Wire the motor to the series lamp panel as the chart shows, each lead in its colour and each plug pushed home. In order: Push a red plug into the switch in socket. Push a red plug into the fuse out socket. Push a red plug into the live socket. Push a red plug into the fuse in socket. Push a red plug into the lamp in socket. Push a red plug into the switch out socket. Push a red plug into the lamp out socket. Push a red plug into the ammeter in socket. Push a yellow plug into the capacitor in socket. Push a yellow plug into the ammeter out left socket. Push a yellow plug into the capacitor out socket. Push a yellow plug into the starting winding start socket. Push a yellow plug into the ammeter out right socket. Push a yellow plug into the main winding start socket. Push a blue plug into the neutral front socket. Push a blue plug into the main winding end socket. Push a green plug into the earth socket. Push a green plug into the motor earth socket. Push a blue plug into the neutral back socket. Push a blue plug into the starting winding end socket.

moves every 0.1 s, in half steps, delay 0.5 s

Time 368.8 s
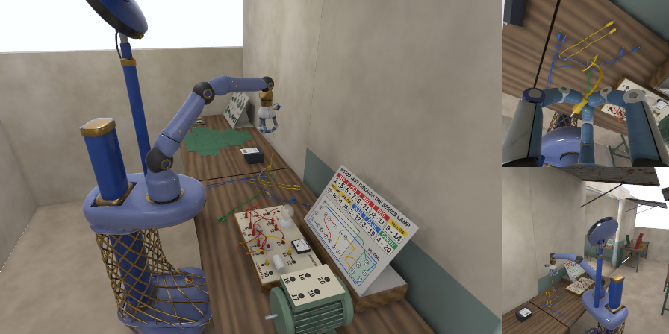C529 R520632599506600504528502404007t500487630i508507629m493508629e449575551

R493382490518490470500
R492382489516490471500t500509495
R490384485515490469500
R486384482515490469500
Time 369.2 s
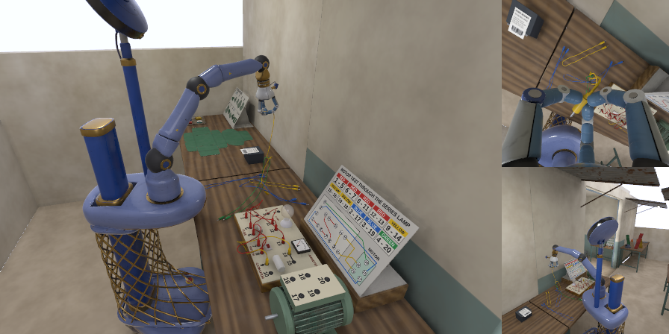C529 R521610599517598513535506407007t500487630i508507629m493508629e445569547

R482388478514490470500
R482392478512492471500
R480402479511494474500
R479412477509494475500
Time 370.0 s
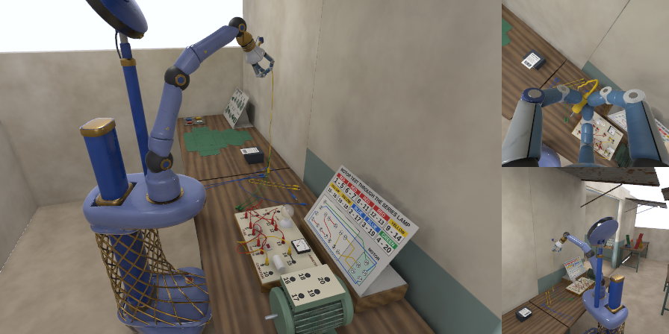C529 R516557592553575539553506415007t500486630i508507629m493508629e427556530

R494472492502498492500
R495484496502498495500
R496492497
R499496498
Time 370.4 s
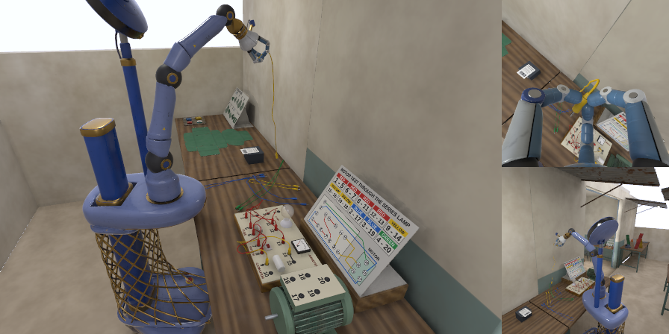C529 R513543589562564545556503418007t500486630i508507629m493508629e423554526

hold
hold
hold
hold
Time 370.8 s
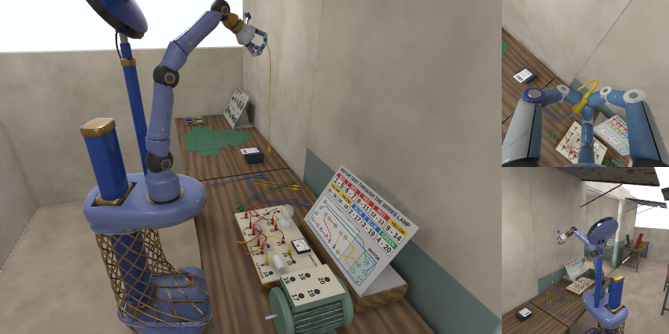C529 R511536587565559547558501419007t500486630i508507629m493508629e421554524

hold
hold
hold
hold
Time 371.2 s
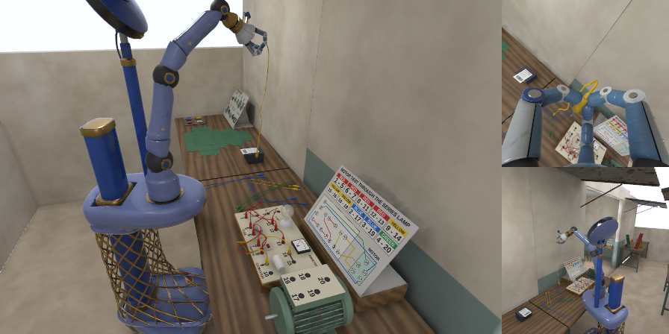C529 R511535587565559547558501419007t500486630i508507629m493508629e421554524

hold
hold
hold
hold
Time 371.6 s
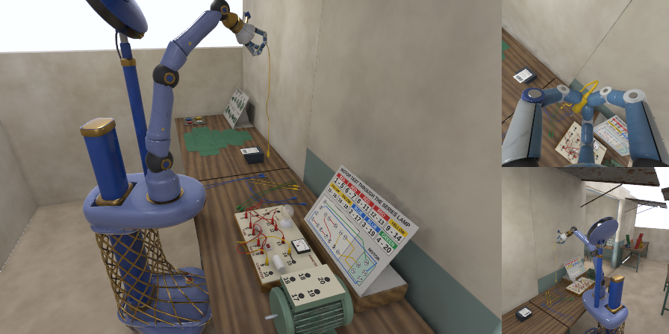C529 R511535587565559547558501419007t500486630i508507629m493508629e421554524

hold
hold
hold
hold
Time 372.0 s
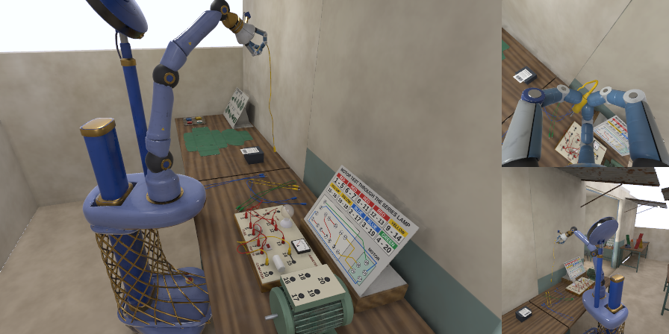C529 R511535587565559547558501419007t500486630i508507629m493508629e421554524

hold
hold
hold
hold
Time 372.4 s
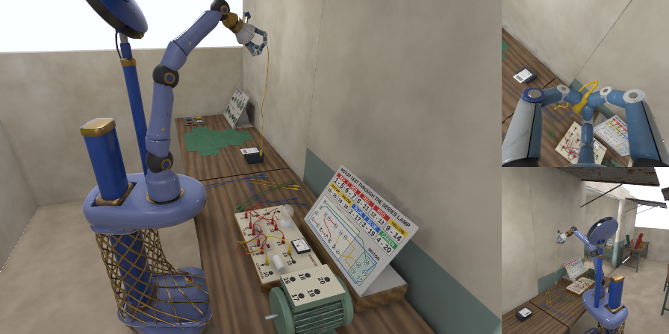C529 R511535587565559547558501419007t500486630i508507629m493508629e421554524

hold
hold
hold
hold
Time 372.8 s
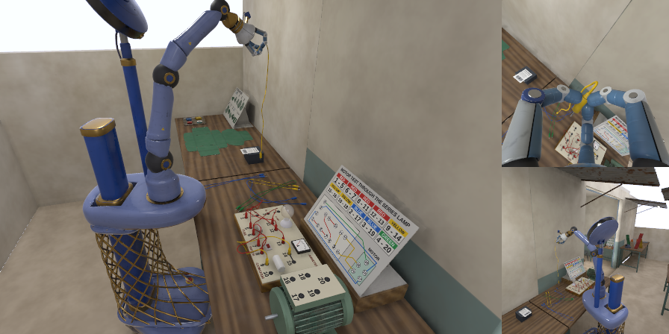C529 R511535587565559547558501419007t500486630i508507629m493508629e421554524

hold
hold
hold
hold
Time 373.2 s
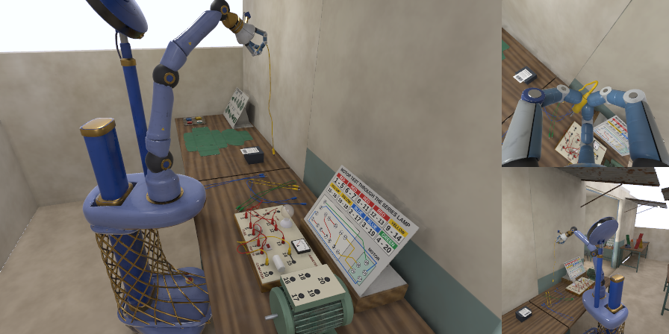C529 R511535587565559547558501419007t500486630i508507629m493508629e421554524

hold
hold
hold
hold
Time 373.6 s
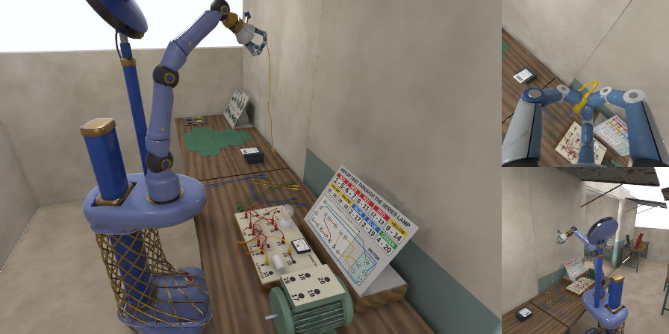C529 R511535587565559547558501419007t500486630i508507629m493508629e421554524

hold
hold
hold
hold
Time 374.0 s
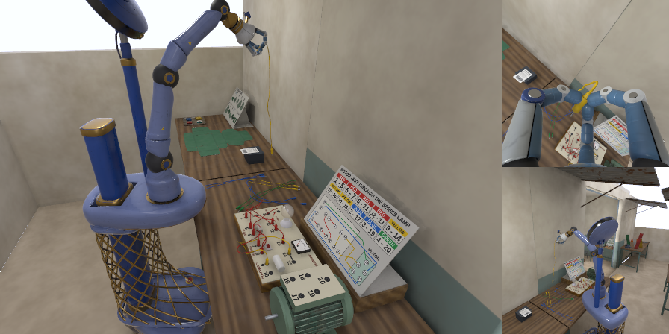C529 R511535587565559547558501419007t500486630i508507629m493508629e421554524

hold
hold
Rt500510494i491491491m506490492
hold
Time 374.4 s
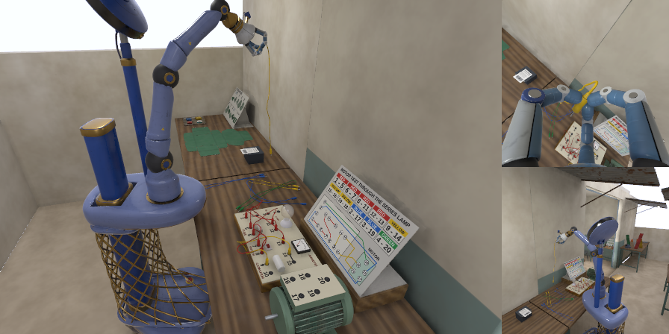C529 R511535587565559547558501419007t500486630i508507629m493508629e421554524

hold
hold
hold
hold
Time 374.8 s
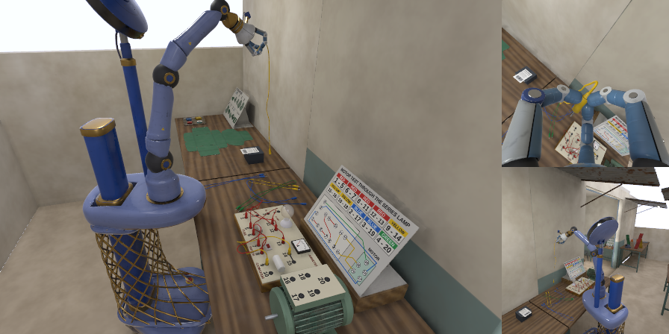C529 R511535587565559547558501419007t500486630i508507629m493508629e421554524

hold
hold
hold
hold
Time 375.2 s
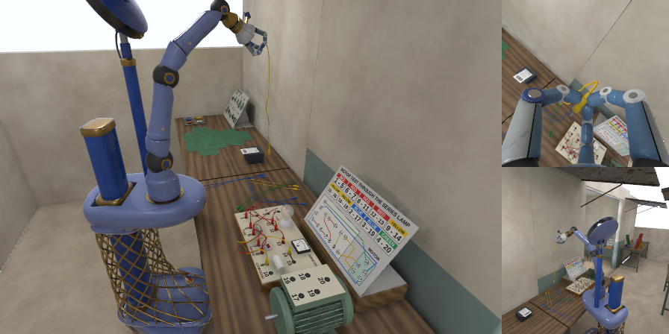C529 R511535587565559547558501419007t500486630i508507629m493508629e421554524

hold
hold
hold
hold
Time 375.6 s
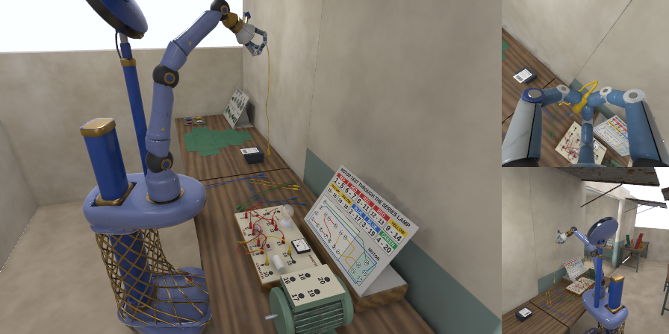C529 R511535587565559547558501419007t500486630i508507629m493508629e421554524

hold
hold
hold
hold
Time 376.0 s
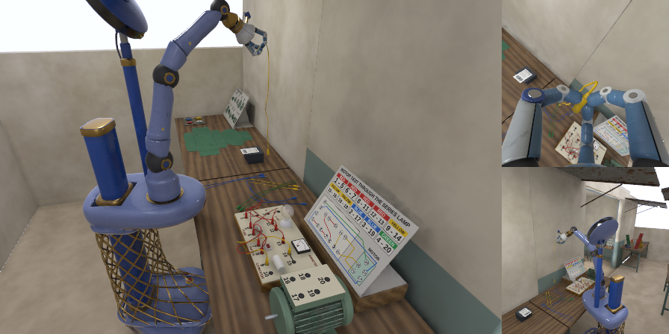C529 R511535587565559547558501419007t500486630i508507629m493508629e421554524

hold
hold
hold
hold
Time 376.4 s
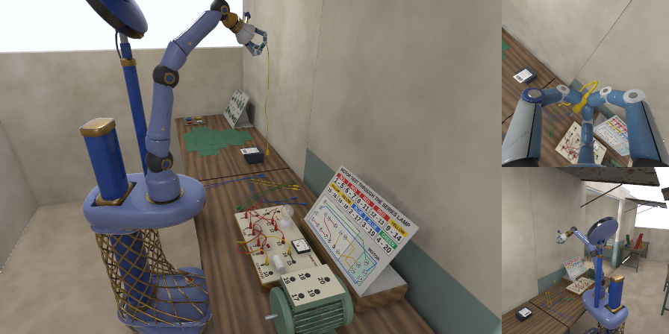C529 R511535587565559547558501419007t500486630i508507629m493508629e421554524

hold
hold
hold
hold
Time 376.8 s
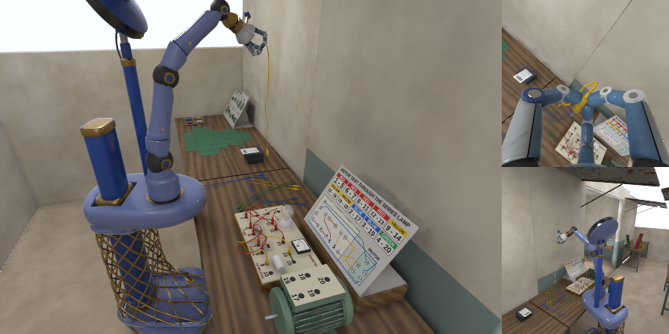C529 R511535587565559547558501419007t500486630i508507629m493508629e421554524

R502500495499500498500
R502498487
R503498476496502497500
R505498468492502498500
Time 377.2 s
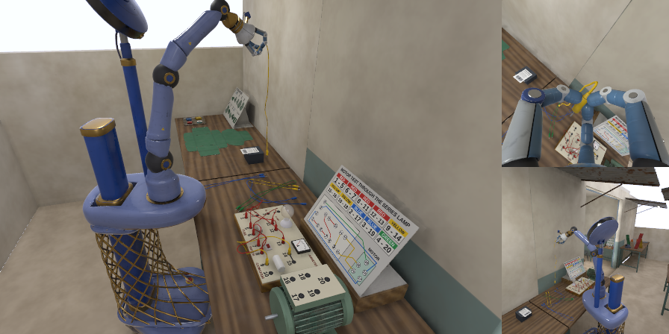C529 R511535587565559547558501419007t500486630i508507629m493508629e421554524

R507496458489502497500
R511496449488502495500
R512496437486502494500
R513494427483504493500
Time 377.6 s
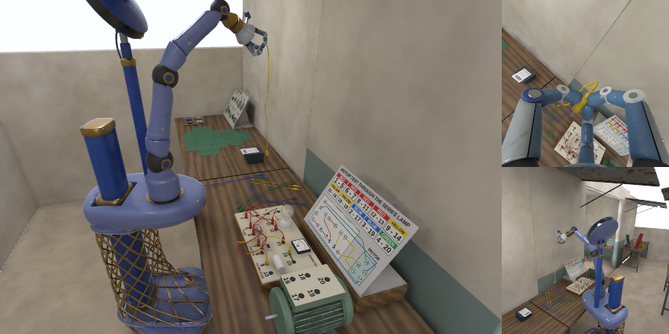C529 R511535585566559547558500419007t500486630i508507629m493508629e420553523

R515496417480504492500
R516496407476506493500
R516494394474506494500
R519492388471506493500t500511492i489490489m508489490
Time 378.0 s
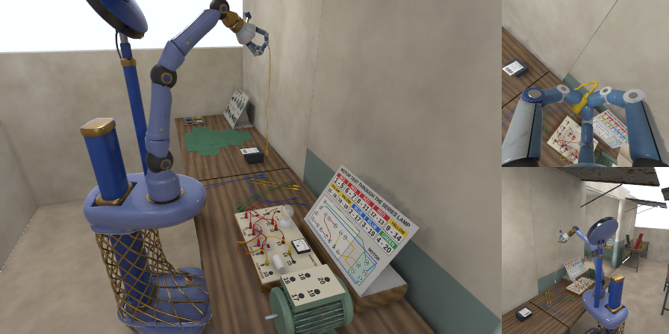C529 R514535575568560541557491418007t500486630i508507629m493508629e419553520

R519494379469506494500t500513491i487489487m510488488
R516494373469506494500t500514490i486488485m512487486
R514494370467506493500
R514496370466508496500
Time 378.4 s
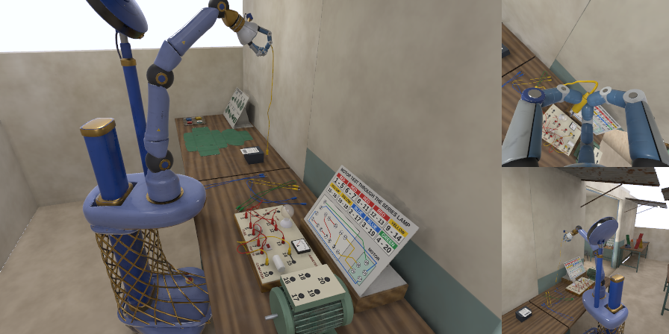C529 R517534556573562529553476419007t500486630i508507629m493508629e417552517

R514496370466508496500
R513498371464508496500
R507498369465508498500
R503500369466508500500
